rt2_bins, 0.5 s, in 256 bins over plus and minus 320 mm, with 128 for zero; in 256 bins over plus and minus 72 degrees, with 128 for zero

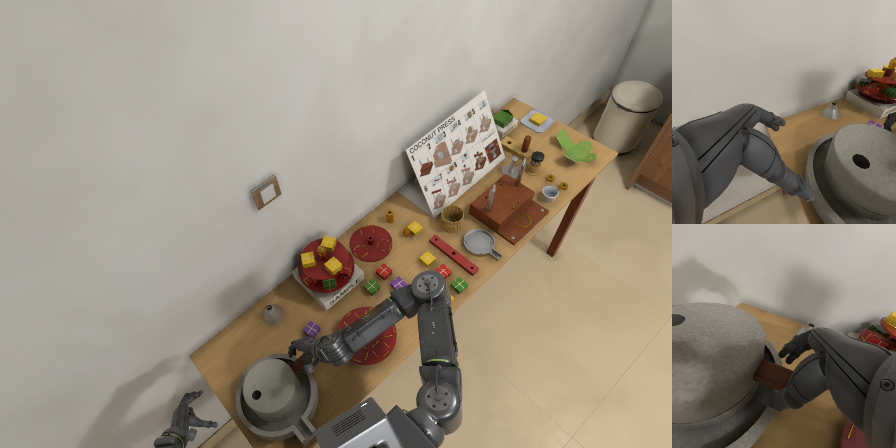R 469 -61 896, 3 45 -89, 100 -6 1, 50, tips 12 7 104, 20 71 106, 5 70 105, -9 34 55, -18 33 50. L 507 212 985, -5 -61 -79, -99 10 -2, 81, tips 13 10 103, 20 -88 105, 6 -89 105, -9 -34 55, -19 -33 49. Base. Camera -59 49 2257, 49 -31 -81, -65 -75 -11

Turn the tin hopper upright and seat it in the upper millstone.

0 133 123 147 128 128 128 96 128 128 128 128 128 128 128 128 128 128 128 128 128 128 128 128 128 128 128 128 128 0 128 128 128 128 128 128 128 128 128 128 128 128 128 128 128 128 128 128
